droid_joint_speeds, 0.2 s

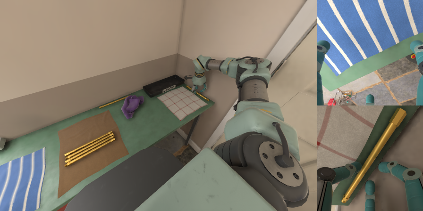R joints 103 70 -121 67 -120 87 -117, 457 -674 769, 0 -28 -96, 1 -96 28, 35, tips 0 -26 146, 22 13 147, -22 13 146. L joints 37 83 -36 120 -132 114 -94, 347 445 791, 0 0 -100, 0 -100 0, 142, tips 0 82 147, 71 -41 147, -71 -41 147. Torso joints 225. Base. Head -35 45. Camera 91 -47 1263, 58 -41 -71, -57 -82 0

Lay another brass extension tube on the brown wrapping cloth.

[-0.04, 0.01, 0.01, 0.00, 0.01, -0.04, 0.02, 0.75, 0.000, 0.000, 0.000, 0.000, 0.000, 0.000, 0.000, 0.000, 0.000, 0.00, 0.00, 0.00, 0.00, 0.00, 0.00, 0.00, 0.00, 0.000, 0.000, 0.000, 0.000, 0.000, 0.000, 0.000, 0.000, 0.000, 0.000, 0.000, 0.000, 0.00, 0.00, 0.00]
